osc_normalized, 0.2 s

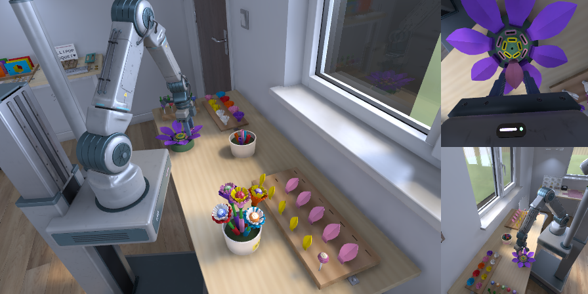R 228 427 59, 8 -2 -100, 21 98 0, 39. Base. Camera 410 -601 704, -4 81 -59, 100 -1 -9

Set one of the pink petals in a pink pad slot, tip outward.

[0.000, 0.001, -0.003, 0.000, 0.000, 0.000, 0.18, 0.000, 0.000, 0.000]
